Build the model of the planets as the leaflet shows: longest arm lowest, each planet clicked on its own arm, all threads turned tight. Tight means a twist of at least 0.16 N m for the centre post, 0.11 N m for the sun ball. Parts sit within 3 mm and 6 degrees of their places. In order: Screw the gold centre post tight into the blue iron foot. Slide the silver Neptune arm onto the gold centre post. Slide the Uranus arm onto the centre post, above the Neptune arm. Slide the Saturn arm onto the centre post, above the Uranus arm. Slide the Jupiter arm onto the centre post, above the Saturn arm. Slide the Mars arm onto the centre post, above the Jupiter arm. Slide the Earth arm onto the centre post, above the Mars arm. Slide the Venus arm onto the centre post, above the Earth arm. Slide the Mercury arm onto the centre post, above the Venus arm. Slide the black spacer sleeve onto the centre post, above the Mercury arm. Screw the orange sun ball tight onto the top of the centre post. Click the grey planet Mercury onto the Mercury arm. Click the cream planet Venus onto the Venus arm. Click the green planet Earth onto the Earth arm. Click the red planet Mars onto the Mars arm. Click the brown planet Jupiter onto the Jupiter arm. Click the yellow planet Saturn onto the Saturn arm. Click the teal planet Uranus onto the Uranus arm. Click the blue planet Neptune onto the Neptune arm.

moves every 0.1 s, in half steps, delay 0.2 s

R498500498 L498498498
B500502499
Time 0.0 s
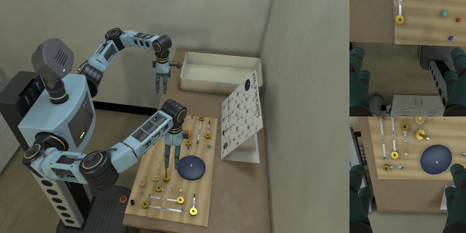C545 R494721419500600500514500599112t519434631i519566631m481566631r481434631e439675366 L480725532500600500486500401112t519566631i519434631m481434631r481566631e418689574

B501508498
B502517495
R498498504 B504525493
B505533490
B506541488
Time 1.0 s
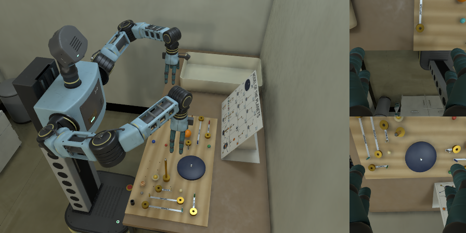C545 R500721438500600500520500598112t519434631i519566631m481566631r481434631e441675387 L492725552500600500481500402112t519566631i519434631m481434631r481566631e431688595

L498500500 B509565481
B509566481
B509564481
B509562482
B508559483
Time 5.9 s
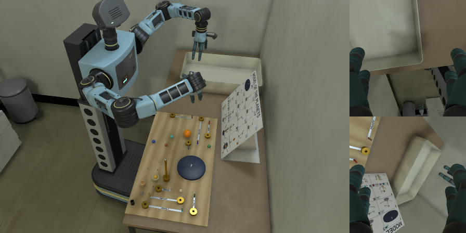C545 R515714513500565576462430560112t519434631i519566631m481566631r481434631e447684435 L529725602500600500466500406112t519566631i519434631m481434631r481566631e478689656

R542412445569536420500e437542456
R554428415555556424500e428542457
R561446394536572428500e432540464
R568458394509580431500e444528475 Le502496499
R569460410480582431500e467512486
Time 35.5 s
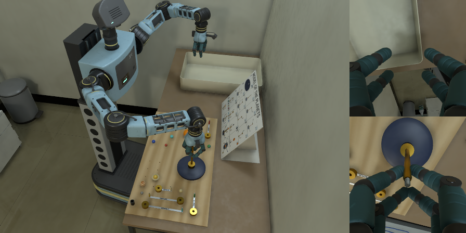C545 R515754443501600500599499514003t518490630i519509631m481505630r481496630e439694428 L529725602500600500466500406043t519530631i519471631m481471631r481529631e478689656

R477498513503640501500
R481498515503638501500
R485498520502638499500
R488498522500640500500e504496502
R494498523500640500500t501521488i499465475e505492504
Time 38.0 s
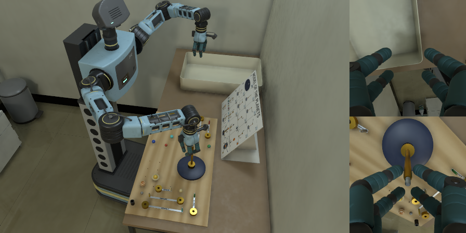C545 R510754445501600500557500418013t518486630i519515631m481513630r481487631e436693426 L529725602500600500466500406043t519530631i519471631m481471631r481529631e478689656

R519500492500360500500t500499500e519502511
R521500498500360500500r500499500e521500513
R520498501499360498500m500501500e523500513
R519498507499360498500e521504513
R517498510499362498500e521504513
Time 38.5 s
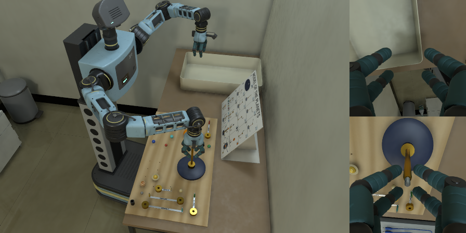C545 R515754443500600500600500508014t518485631i519515631m481515631r481485631e439694428 L529725602500600500466500406043t519530631i519471631m481471631r481529631e478689656

R514498514500362500500e522500514
R511500517500362500500
R508500519500360500500
R503498522499360498500
R498498523499360498500e505502504
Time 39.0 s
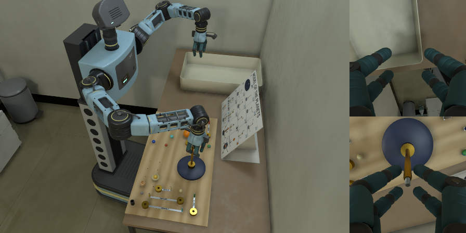C545 R518753446500600500544500590015t518485631i519515631m481516631r481485631e443694430 L529725602500600500466500406043t519530631i519471631m481471631r481529631e478689656

R494498523499362498500e501498502
R490500521498362501500e501498502
R486500519498362501500e500500500
R483498514500362500500e495500496
R479498512500360500500
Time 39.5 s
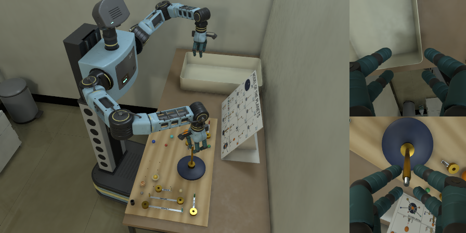C545 R518753451500600500444500583015t518485631i519515631m481516631r481485631e444695431 L529725602500600500466500406043t519530631i519471631m481471631r481529631e478689656

R476498507500360500500
R476500504500368500500
R481500501500408500500
R489500498500452500500
hold
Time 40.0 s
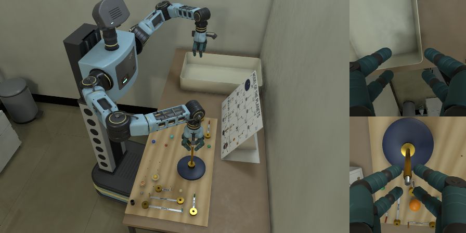C545 R514753453500600500400500496015t518485631i519515631m481516631r481485631e441695429 L529725602500600500466500406043t519530631i519471631m481471631r481529631e478689656

hold
hold
Rt500505500i500495500m500495500r500505500
hold
Ri500495500r500505500
Rt501500500i500495500m500495500r500505500
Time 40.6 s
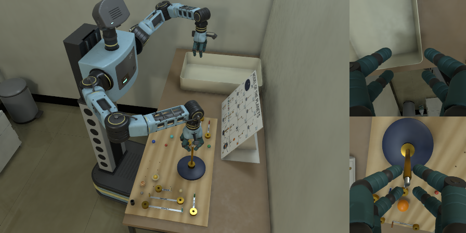C545 R513753453500600500401500484010t518487631i519514631m481514631r481487631e440696428 L529725602500600500466500406043t519530631i519471631m481471631r481529631e478689656

Ri500499500m500495500r500505500
Rm500495500r500505500
Ri500500499m500495500r500504500
Rt500509496i500484493m500488494r500512494
Rt500518491i500471484m500476484r500524484
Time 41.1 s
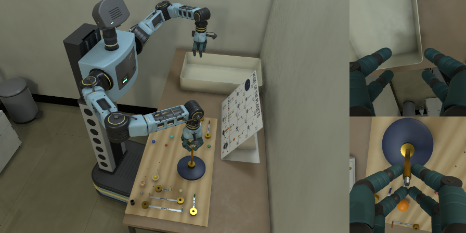C545 R513753453500600500401500484008t519487631i519512632m481507631r481493631e440696428 L529725602500600500466500406043t519530631i519471631m481471631r481529631e478689656

Rt500524486i500463475m500467475r500533474
R500498500500506500500m500469476r500532476
R506498501500538500500m500469477e509494506
R512498499500578500500t500520490i500468479m500472480r500528480
R517498496500612500500t500521489i500466477m500471479r500530478
R517498493499630498500t500522488i500465476m500469477r500531477e518496512
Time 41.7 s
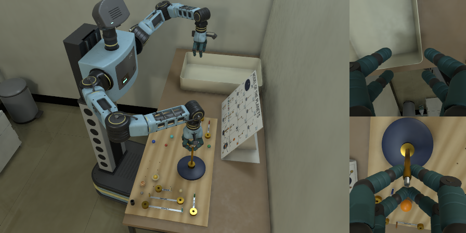C545 R514754453500600500400500496003t519490630i519509631m481505630r481496630e441696429 L529725602500600500466500406043t519530631i519471631m481471631r481529631e478689656

R518498490499636498500e511496509
R514498486499638498500e510498508
R512498482502638499500e506498506
R507498478502640499500e505496504
R504498478500640500500
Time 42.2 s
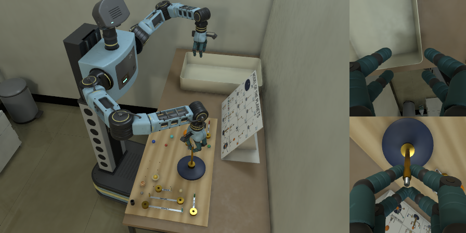C545 R518754451500600500440500580003t519490630i519509631m481505630r481495630e444695431 L529725602500600500466500406043t519530631i519471631m481471631r481529631e478688656

R499498477500640500500
R494498477500638500500
R488498479499638498500e494498494
R485498481500638500500e484494491
R482498483500640500500e487492492
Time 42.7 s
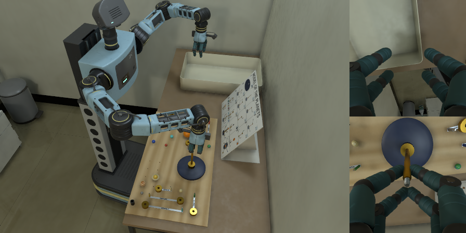C545 R519754446500600500538500592003t519490630i519509631m481505630r481495630e444695431 L529725602500600500466500406043t519530631i519471631m481471631r481529631e478688656

R478498488500640500500
R476498492500640500500
R473498496500638500500
R474498501502638499500e483498490
R476498507502640499500e484496491
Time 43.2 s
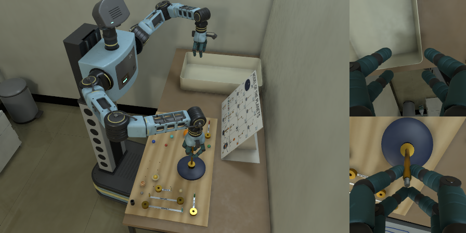C545 R515754443500600499599500513003t518490630i519509631m481505630r481495630e440694428 L529725602500600500466500406043t519530631i519471631m481471631r481529631e478689656

R476498511502640499500e486492493
R478498515503640501500e492496496
R483498518503638501500e493496497
R487498521503640501500e500498500
R491498523500640500500e501496502
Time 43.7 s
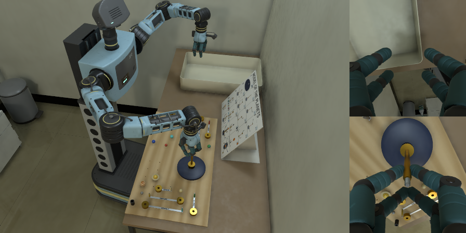C545 R511754445501600500562499421003t518490630i519509631m481505630r481495630e436693426 L529725602500600500466500406043t519530631i519471631m481471631r481529631e478689656

R497498524500640500500e512496507
R501498523500638500500e516496509
R506498523502638499500e516496509
R509498520502632499500e513496508
R506498513502594499500
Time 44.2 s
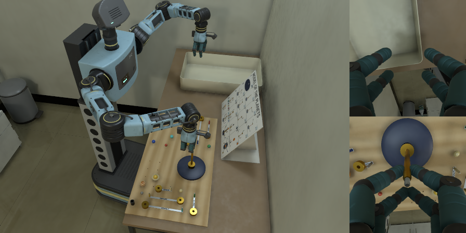C545 R510754449500600499463499407003t518490630i519509631m481505630r481495630e436692426 L529725602500600500466500406043t519530631i519471631m481471631r481529631e478689656

hold
R499498503
R498498501500502500500
hold
hold
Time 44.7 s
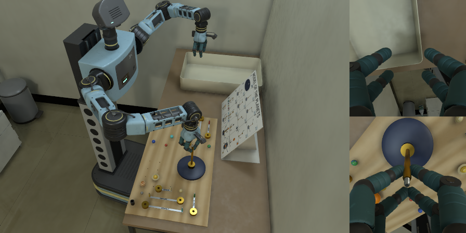C545 R511754451500600500422500437003t518490630i519509631m481505630r481495630e438692427 L529725602500600500466500406043t519530631i519471631m481471631r481529631e478688656

R493498497500462500500t500517492i500472483m500476484r500525484
R490498492500422500500t500506498i500490496m500491496r500509496
R487498485500386500500t500499500i500501500m500501500r500499500
R489498481500372500500t500497500i500503500m500503500r500497500e488502493
R493498478500366500500t500496500i500503500m500504500r500496500e492500496
R497500478500364500500i500502499e496500498
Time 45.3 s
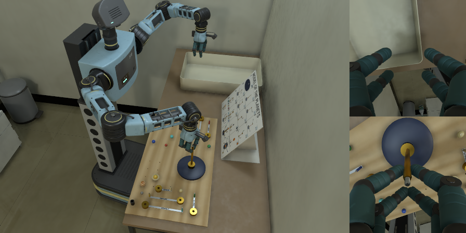C545 R510754450500600500449500414006t519489630i519511631m481506630r481494631e437693427 L529725602500600500466500406043t519530631i519471631m481471631r481529631e478688656

R503500479500364500500t500500499e500504500
R505500479500364500500t500501500i500502500m500504500r500495500e504502502
R509498482500366500500t500500501i500502500m500505500r500495500
R512498485500366500500t500499501r500495500
R515498487499364498500
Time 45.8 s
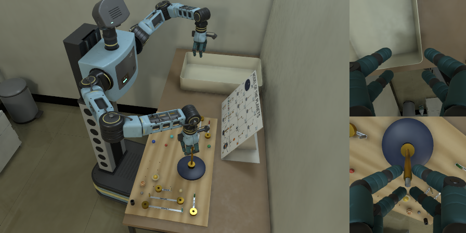C545 R510754446500600500546500411011t519486630i519514631m481511630r481490631e436693426 L529725602500600500466500406043t519530631i519471631m481471631r481529631e478689656

R516500492499364498500t500499500
R518500495499364498500e522502512
R519500499500364500500e521500513
R519498504498364501500e526496517
R517498508500372500500
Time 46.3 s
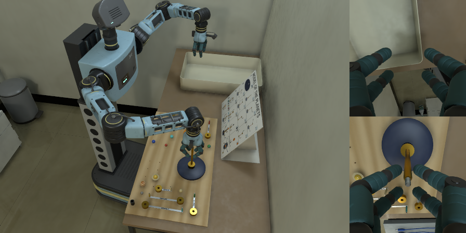C545 R514754443501600500600499492014t519485631i519515631m481515631r481485631e438694427 L529725602500600500466500406043t519530631i519471631m481471631r481529631e478689656

R510498508499410498500
R503498505
R498498501499486498500
hold
hold
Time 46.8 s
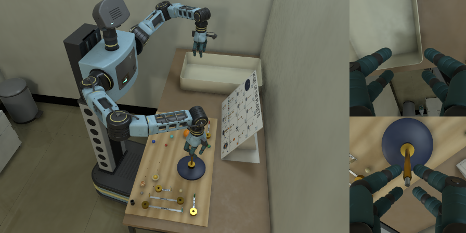C545 R517754444500600500576500565014t519485631i519515631m481515631r481485631e442694429 L529725602500600500466500406043t519530631i519471631m481471631r481529631e478689656

Rt500504500i500495500m500496500r500504500
hold
Rt500504500
Rt500504500i500495500m500496500r500504500
Rt500499501i500500499r500504501
Rt500499500m500496501
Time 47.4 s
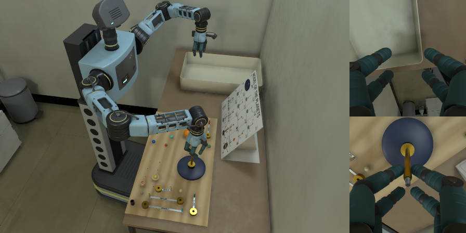C545 R517754444501600500575500566008t519488631i519512631m481511631r481489631e442694429 L529725602500600500466500406043t519530631i519471631m481471631r481529631e478689656

Ri500500499m500496500r500505500
Rm500496501r500505500
Rt500506498i500493498m500494497r500508497
Rt500515493i500479490m500481489r500520488
Rt500523488i500468480m500470478r500531477
Rt500523487i500466477m500468476r500532475
R497498499500506500500
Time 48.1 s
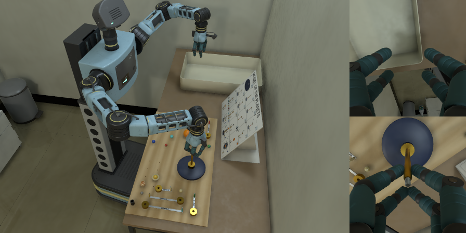C545 R517754444501600500575500566004t519490630i519511630m481506630r481495631e442694429 L529725602500600500466500406043t519530631i519471631m481471631r481529631e478689656

R493498497500538500500
R487498495500578500500
R481498493500610500500e487498492
R479500495502626499500e487492492
R477500498502632499500
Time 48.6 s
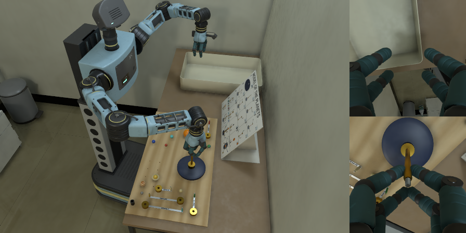C545 R516754444501600499590500543003t518491630i519510630m481505630r481496630e441695429 L529725602500600500466500406043t519530631i519471631m481471631r481529631e478689656

R475498502502636499500
R477498506503636501500
R478498510503636501500
R481498515501636502500e493492497
R485498517500636500500
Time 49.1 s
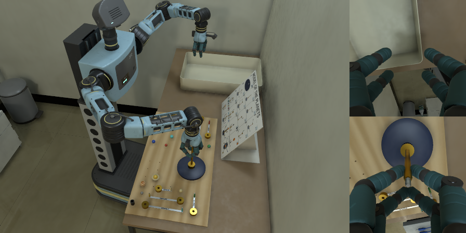C545 R512754444501600500586499448003t518491630i519510630m481505630r481496630e437694427 L529725602500600500466500406043t519530631i519471631m481471631r481529631e478689656

R489498519500636500500
R493498522502636499500
R497498521502636499500
R500498522502636499500e512494507
R505498521500634500500e517490510
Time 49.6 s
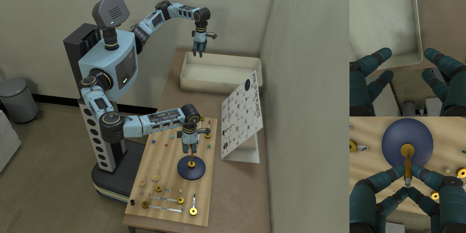C545 R510754448500600500501500400003t518491630i519510630m481505630r481496630e436693426 L529725602500600500466500406043t519530631i519471631m481471631r481529631e478688656

R508498519500628500500e517492510
R506498513500590500500e513498508
R502498506502548499500e508500504
hold
hold
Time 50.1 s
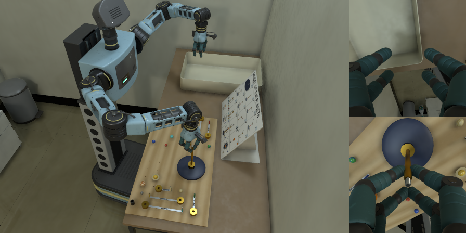C545 R511754451500600500424500435003t518491630i519510630m481505630r481496630e438692427 L529725602500600500466500406043t519530631i519471631m481471631r481529631e478688656

hold
Rt501517491i500474484m500475483r500525483
Rt500506498i500490496m500491496r500509496
Rt500499500i500501500m500501500r500499500
Rt500497500i500503500m500503500r500497500
Rt500495500i500505500m500505500r500495500
Rt500482500i500517500m500518500r500481500
Rt501480500i500520500m500522500r500477500
Rt501486500i500515500m500519500
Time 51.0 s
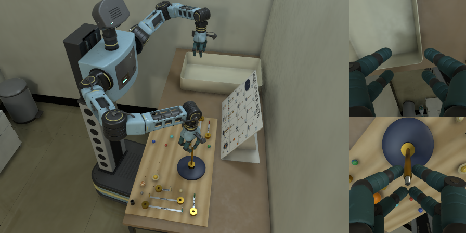C545 R511754452500600500422500437013t518486630i519514631m481510631r481491631e438692427 L529725602500600500466500406043t519530631i519471631m481471631r481529631e478689656

Ri500507500m500511500r500489500
hold
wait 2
R497496499
R497484499
R497468499
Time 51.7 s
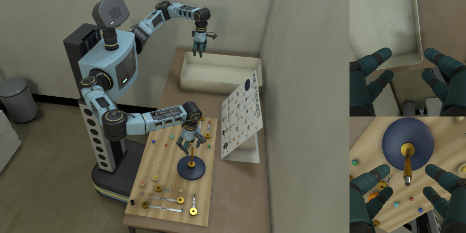C545 R511754452500600500422500437046t519469631i519531631m481531631r481469631e438692427 L529725602500600500466500406043t519530631i519471631m481471631r481529631e478689656

R497446499
R497434499500498500500
R494440499501488502500
R488458496502472503500
R481474493506450508500
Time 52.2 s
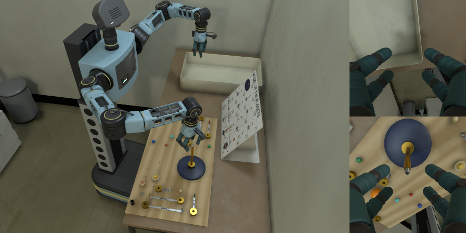C545 R511746452501600500422501437046t519469631i519531631m481531631r481469631e438690427 L529725602500600500466500406043t519530631i519471631m481471631r481529631e478689656

R476480490507430510500
R472484487507416514500e501494502
R471486486507410514500
R471486486504408517500
R472488487502406518500
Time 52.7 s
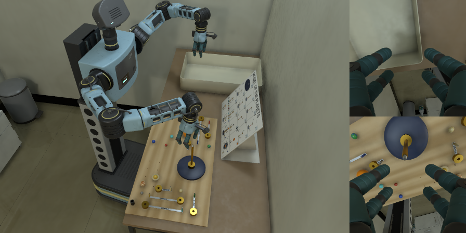C545 R508740450495600503451500413046t519469631i519531631m481531631r481469631e437688427 L529725602500600500466500406043t519530631i519471631m481471631r481529631e478689656

R475490488501406519500
R476492490498406518500
R476494490495406518500e510490508
R476496492492406517500e503488505
R476498492491406516500e499486503
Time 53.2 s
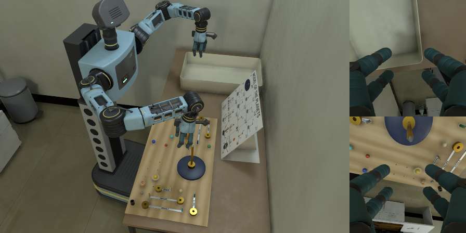C545 R502737447482598496519500402046t519469631i519531631m481531631r481469631e438688428 L529725602500600500466500406043t519530631i519471631m481471631r481529631e478688656

R475502495488406515500
R473506496487408513500
R472510497483408511500
R471514500484408508500
R471520503483406507500
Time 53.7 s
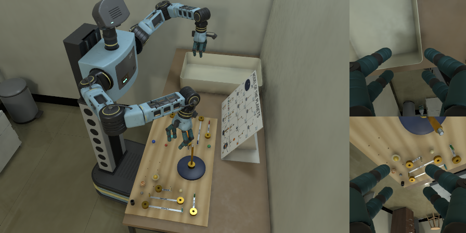C545 R497737445481595474579499438046t519469631i519531631m481531631r481469631e437686428 L529725602500600500466500406043t519530631i519471631m481471631r481529631e478688656

R472528505482406505500e463506481
R476536504479408502500e457508479
R483544504482408498500e452512479
R492550506483408497500
R502554506485406496500
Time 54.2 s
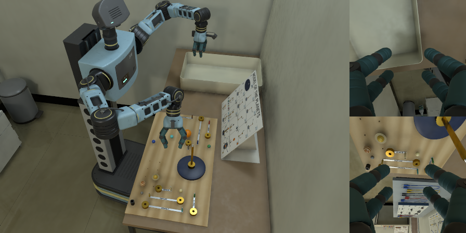C545 R492742445502589455600499504046t519469631i519531631m481531631r481469631e430687424 L529725602500600500466500406043t519530631i519471631m481471631r481529631e478688656

R512558504487406495500
R523560502489406491500
R532560500491406490500
R539558500492406488500
R543558500495406489500e445522494
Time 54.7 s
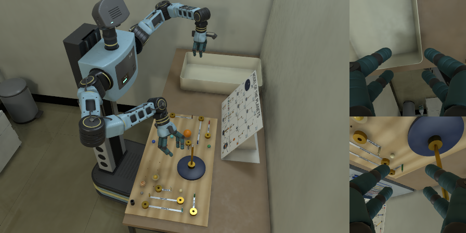C545 R494754446537583459574500568046t519469631i519531631m481531631r481469631e418692419 L529725602500600500466500406043t519530631i519471631m481471631r481529631e478688656

R548560496497406488500e456516496
R550560495498406487500e477510498
R549556494501416487500e497512499
R544546494502428489500e517508500
R535534495503450491500e526508502
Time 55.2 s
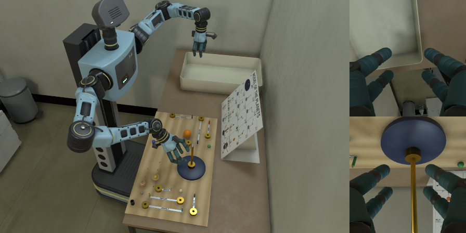C545 R505767447562578492512501599046t519469631i519531631m481531631r481469631e407697418 L529725602500600500466500406043t519530631i519471631m481471631r481529631e478688656

R527522497503468493500e526506502
R515512497502484496500
hold
hold
hold
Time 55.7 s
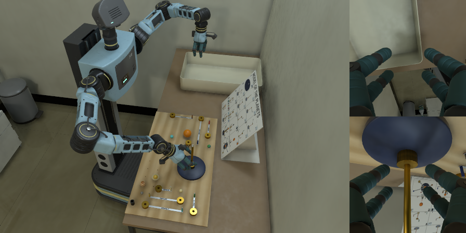C545 R512775447565574517474500597046t519469631i519531631m481531631r481469631e411699418 L529725602500600500466500406043t519530631i519471631m481471631r481529631e478688656

R500498500
hold
R504502502
R508508504
R516518506
R521526505
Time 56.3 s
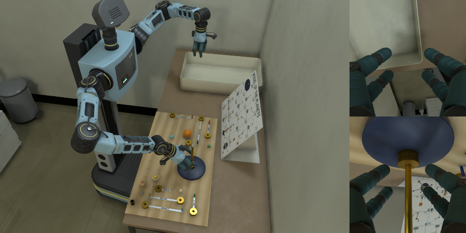C545 R513775447565574517474500597046t519469631i519531631m481531631r481469631e412699418 L529725602500600500466500406043t519530631i519471631m481471631r481529631e478688656

R519526504
R514520503
R507510503
hold
hold
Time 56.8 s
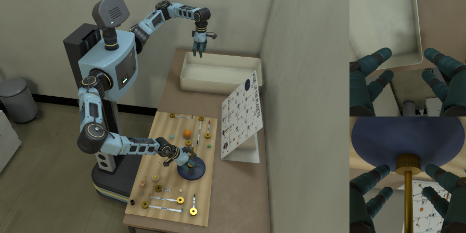C545 R517780448565574518474500597046t519469631i519531631m481531631r481469631e418701419 L529725602500600500466500406043t519530631i519471631m481471631r481529631e478688656

hold
Rt500505501i500494500m500494500r500506500
Rt500511501i500488500m500488500r500512500
Rt500512500i500488500m500488500r500512500
Rt500512500i500488500m500488500r500512500
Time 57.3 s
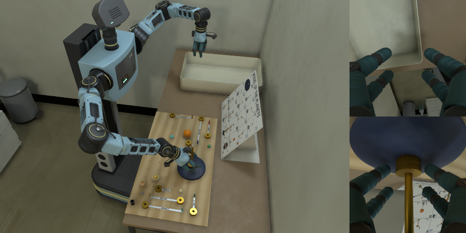C545 R517780448565574517474500597042t519471631i519529631m481529631r481471631e418701419 L529725602500600500466500406043t519530631i519471631m481471631r481529631e478688656

Rt500506498i500489497m500491497r500509497
Rt500515493i500474489m500479490r500521490
Rt500524487i500461478m500469481r500531480
Rt500525488i500461478r500526483
R497498499500502500500t500528487i500459476m500478487r500522486
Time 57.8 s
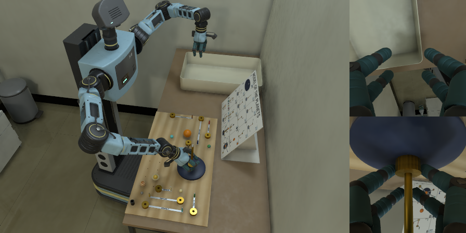C545 R517780448565574518474500597027t519479631i519523631m481507626r481493626e418701419 L529725602500600500466500406043t519530631i519471631m481471631r481529631e478688656

R497498499500510500500i500459476
R497498499500518500500
R497498499500528500500m500479486
R497498499499534498500
R497498499499530498500
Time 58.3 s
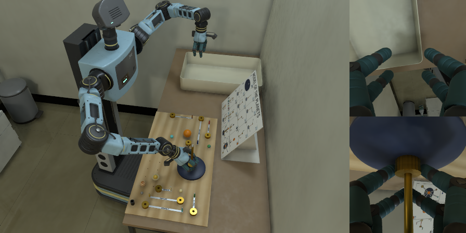C545 R517781448565574514480500598026t519479630i519522631m481505626r481495626e418702419 L529725602500600500466500406043t519530631i519471631m481471631r481529631e478688656

R497498499499524498500
R497498499500518500500
R497498499500516500500
R496498501500514500500
R496498501500514500500
